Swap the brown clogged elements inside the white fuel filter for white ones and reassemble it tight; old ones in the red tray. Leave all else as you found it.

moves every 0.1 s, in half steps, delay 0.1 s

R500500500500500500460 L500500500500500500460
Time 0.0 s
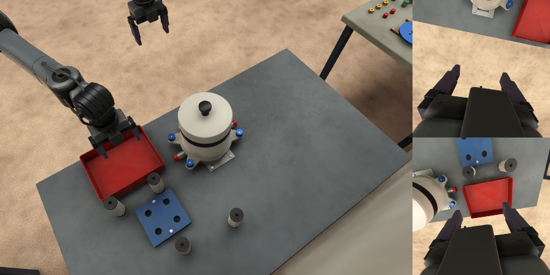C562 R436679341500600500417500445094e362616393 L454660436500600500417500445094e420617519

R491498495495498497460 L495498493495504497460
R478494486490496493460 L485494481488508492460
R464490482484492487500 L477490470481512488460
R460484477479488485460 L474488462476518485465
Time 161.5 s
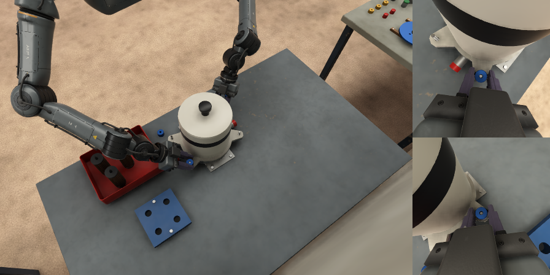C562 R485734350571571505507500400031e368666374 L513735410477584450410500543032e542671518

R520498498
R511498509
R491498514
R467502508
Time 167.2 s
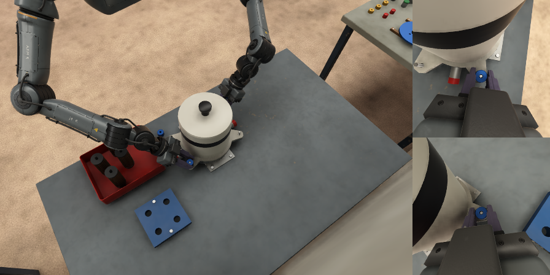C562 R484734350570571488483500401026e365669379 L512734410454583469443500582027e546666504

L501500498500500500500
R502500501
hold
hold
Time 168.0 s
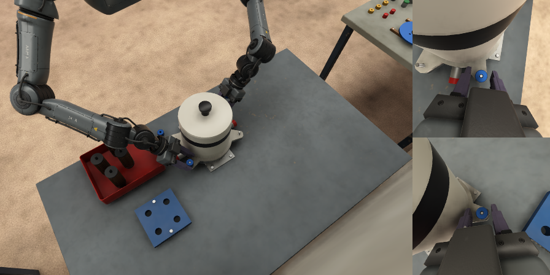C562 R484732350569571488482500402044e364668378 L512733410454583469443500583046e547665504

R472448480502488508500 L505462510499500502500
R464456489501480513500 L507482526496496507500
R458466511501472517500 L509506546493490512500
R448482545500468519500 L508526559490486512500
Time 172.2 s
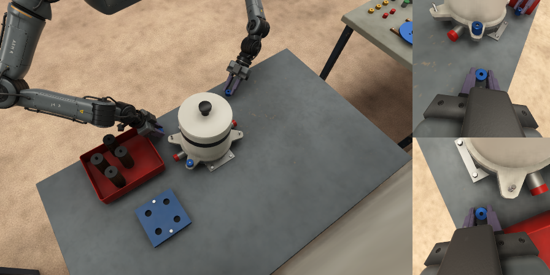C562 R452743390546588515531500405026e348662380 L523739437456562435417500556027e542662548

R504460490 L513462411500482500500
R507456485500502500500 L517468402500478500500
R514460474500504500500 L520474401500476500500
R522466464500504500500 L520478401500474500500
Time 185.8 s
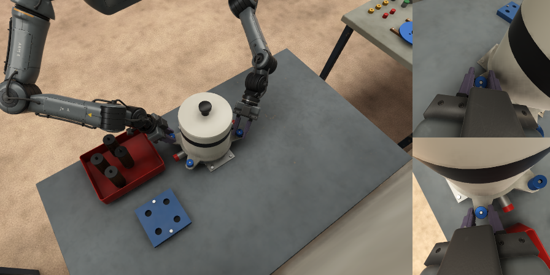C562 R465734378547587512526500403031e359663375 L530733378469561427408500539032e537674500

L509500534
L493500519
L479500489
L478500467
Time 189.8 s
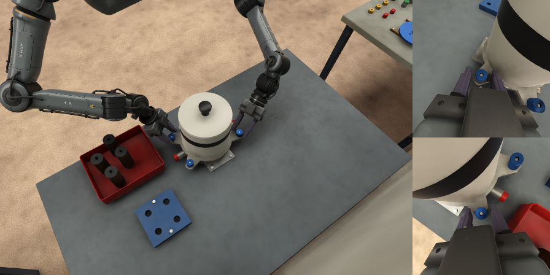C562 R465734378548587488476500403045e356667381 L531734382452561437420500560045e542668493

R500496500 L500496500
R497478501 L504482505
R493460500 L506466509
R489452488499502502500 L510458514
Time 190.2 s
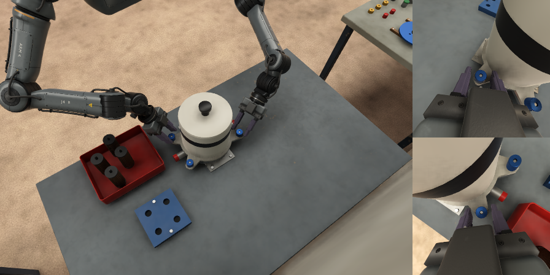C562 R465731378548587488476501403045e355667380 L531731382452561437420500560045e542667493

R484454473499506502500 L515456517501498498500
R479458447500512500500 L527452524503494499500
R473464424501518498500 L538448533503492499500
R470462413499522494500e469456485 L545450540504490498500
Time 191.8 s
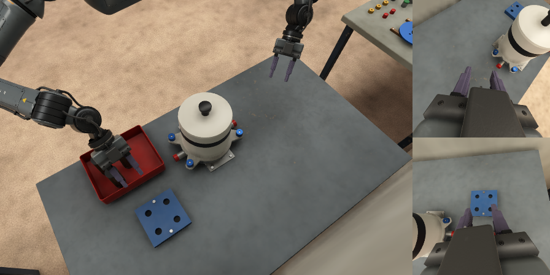C562 R444690318547573449426500432045e339641373 L565690414475573437407500536045e558648526

R499492494 L503494502
hold
hold
hold
hold
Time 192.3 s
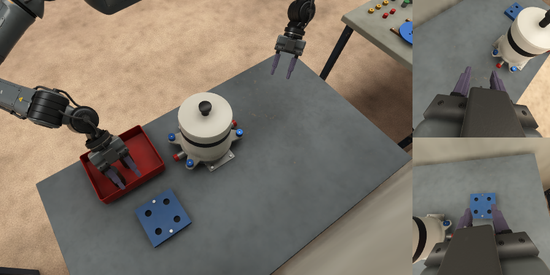C562 R444688316547572448426500433045e339640373 L566688414475573437407500536045e558646527

R501502503 L497502501
hold
hold
hold
hold
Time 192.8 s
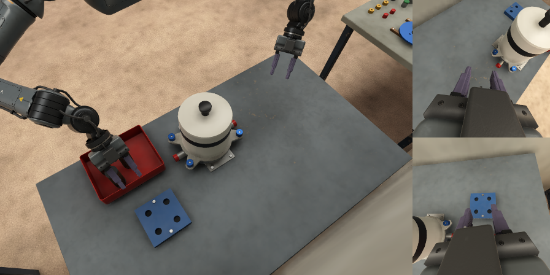C562 R444688317547572449426500433045e339640373 L565688414475573437407500536045e558647527

hold
hold
hold
hold
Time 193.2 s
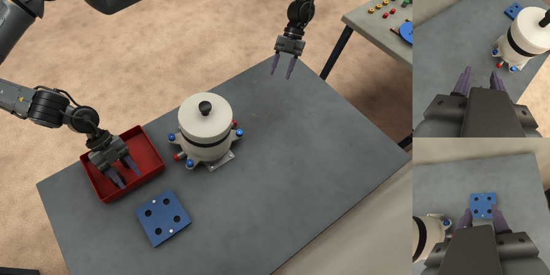C562 R444688317547572449426500433045e339640373 L565688414475573437407500536045e558647527

hold
hold
hold
hold
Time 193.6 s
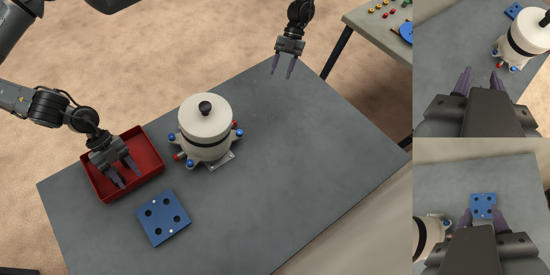C562 R444688317547572449426500433045e339640373 L565688414475573437407500536045e558647527

done
